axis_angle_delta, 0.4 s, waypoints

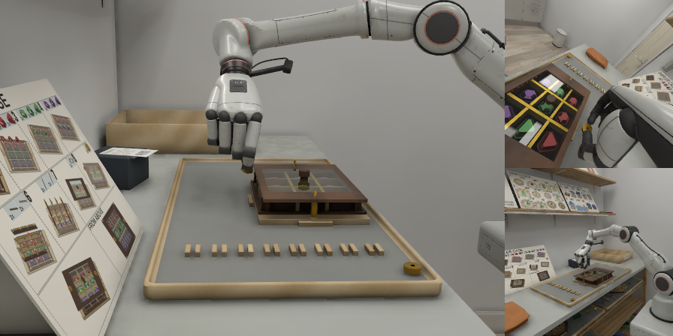R 699 -77 79, 1 2 -100, 2 100 2, 6, tips 24 46 155, 25 83 156, 9 62 94, -14 58 84, -30 58 76. Base. Camera 765 954 332, -7 -97 -23, -100 7 2

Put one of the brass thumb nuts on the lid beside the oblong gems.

position: -6.8 9.1 2.7; rotation: 0.03 0.15 0.99 1.0; gripper: 0.0; thumb: 0.1 0.4 -0.2; index: 0.1 -0.5 -0.2; middle: 0.0 0.2 -0.4; ring: -0.1 0.2 -0.4; little: 0.0 0.1 -0.3
base: 0.0 0.0 0.0
